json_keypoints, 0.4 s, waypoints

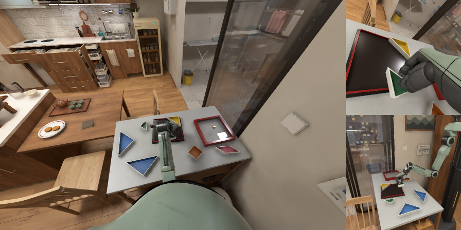R 615 138 83, -4 0 -100, 97 -26 -4, 0, tips 20 47 148, 30 64 149, 8 64 150, -13 51 68. Base. Camera 109 16 848, 68 14 -72, 20 -98 0
{"arm": {"points": [620.1, 137.9, 202.7, 605.3, 140.6, 83.2, 624.6, 135.4, 82.4], "thumb": [19.6, 46.8, 147.9], "index": [29.9, 64.4, 149.4], "middle": [8.2, 63.5, 149.5], "ring": [-13.5, 50.9, 67.8]}, "base": [0.0, 0.0, 0.000]}

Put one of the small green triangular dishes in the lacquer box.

{"arm": {"points": [747.5, 192.6, 205.2, 733.3, 189.3, 85.6, 752.9, 193.4, 84.9], "thumb": [21.5, 64.9, 140.7], "index": [28.1, 54.7, 145.6], "middle": [6.8, 53.8, 144.5], "ring": [-13.5, 50.9, 67.7]}}
